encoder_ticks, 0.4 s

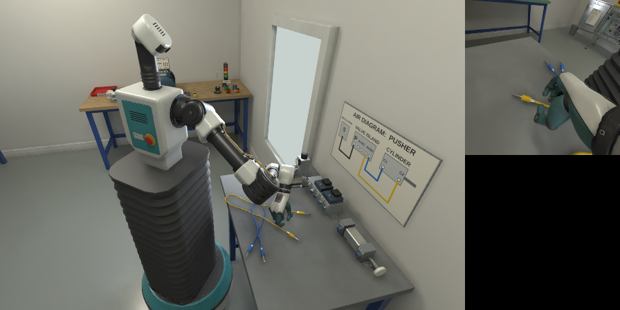R joints -30 56 105 53 -109 -140, 103 -535 45, -11 -38 -92, -95 32 -2, 10, tips 17 29 106, 17 65 108, 6 43 74, -10 40 66, -21 39 59. Torso joints 398. Base. Camera -650 -666 892, 74 39 -55, 46 -89 -1
1701,2690,3239,2648,804,451,10,17,29,106,17,65,108,6,43,74,-10,40,66,-21,39,59,398,0,0,2048

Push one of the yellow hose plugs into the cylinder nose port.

1678,2669,3259,2585,789,411,10,17,29,106,17,65,108,6,43,74,-10,40,66,-21,39,59,398,0,0,2048
